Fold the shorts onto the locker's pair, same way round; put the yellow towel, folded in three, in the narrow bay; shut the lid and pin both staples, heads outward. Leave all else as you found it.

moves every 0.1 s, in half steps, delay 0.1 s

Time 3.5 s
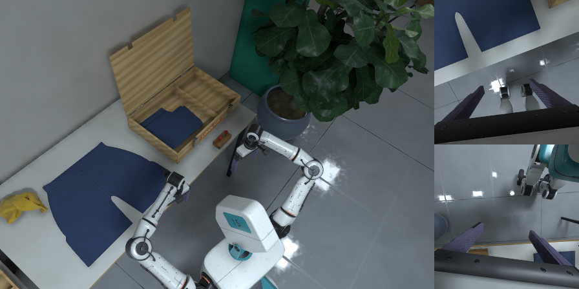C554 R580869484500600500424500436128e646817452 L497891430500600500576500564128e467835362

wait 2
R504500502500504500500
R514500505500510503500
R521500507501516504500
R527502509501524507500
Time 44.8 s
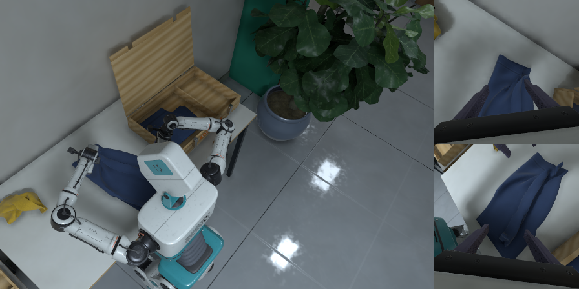C554 R463896494469589468497533594100e551860533 L390898487482590540520464591099e392834385

R479506499498528478500 L512500480495532509500
R479506499500530477500 L516500482495534509500e496496482
R479506496500530480500 L515502483496534508500e496496482
R478508497500530484500 L516502485499532508500
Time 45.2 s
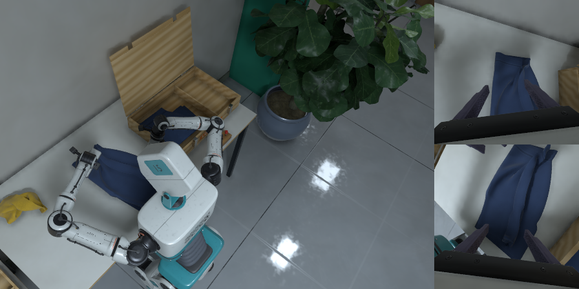C554 R459897494477593472520533592100e541860534 L392898484486590541542468585099e391834382

R478508497501534489500 L519504485503532510500
R478508497501536492500 L520506484505532509500
R476508496501534492500 L520508484505532509500
R473508495500534490500 L522512486505532509500
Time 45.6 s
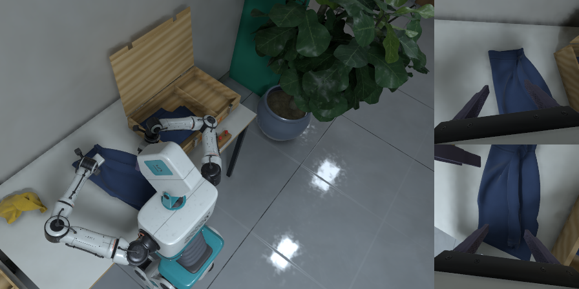C554 R453899493480596479549529582100e531859534 L397899480491588546567471569099e389836374

R471510495500534490500 L522516483505532509500
R469512493503534490500 L524516481505532509500
R469512493503534490500 L525516483505532509500
R472512494501534492500 L523520484505532509500e496510475
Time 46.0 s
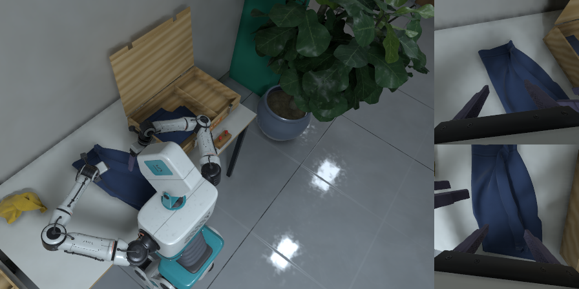C554 R446901491483597484571523567100e521859533 L402902476496586551584475549099e387840368

R472514494501536492500 L523520484505534509500
R472516494503536490500 L520520484505532509500
R471516492503534490500 L520522484505532509500
R472516494501534492500 L519524485503532510500
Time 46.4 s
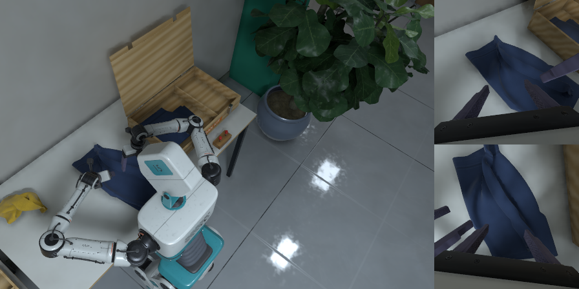C554 R441904490486598489586517547100e514858531 L406906473502584554594480528099e387842364

R473516495501534492500 L517522489505532509500
R476518496501534492500e467492487 L515524490505532509500
R478518494501534492500e466494486 L514522492506532511500e499512488
R481518495501536492500 L511522494505532509500
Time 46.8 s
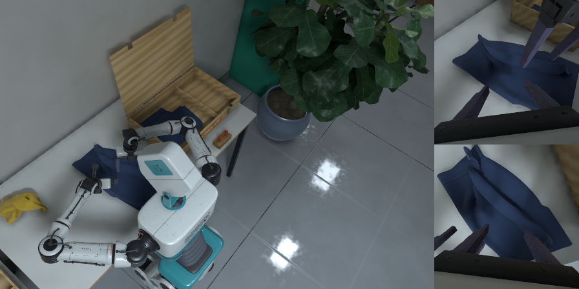C554 R434909489492599493598509520100e504858527 L411912470510583555599488500099e386847360

R482522494503536490500 L506524498505534509500
R482536494503534490500 L507532502506532508500
R481546495503532495500 L509536508508530507500
R483554495505530496500 L510538513508526507500
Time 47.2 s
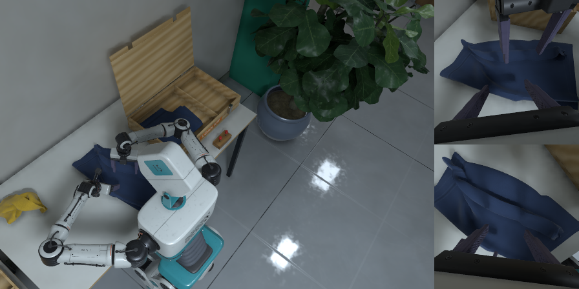C554 R430915487498600496600502493100e497860523 L413918470519581555597495475099e386852360

R486554495505526496500 L512536516508522504500
R492546496503518498500 L510528513505516503500
R496530498502510499500 L507518509504508502500
R499514498 L505508506503504500500
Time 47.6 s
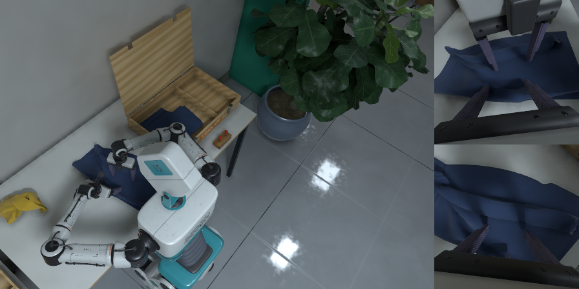C554 R428926487500600499597500476100e494864520 L415925473524579556592500460099e386857363

hold
R500500500
hold
hold
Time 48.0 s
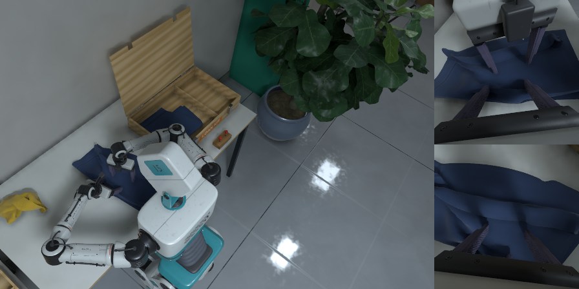C554 R428927486500600500597500475100e495865520 L415926473525579556591500459099e386857363

R500500500500502500500 L499502498
L500504500
L500508500
L500510500
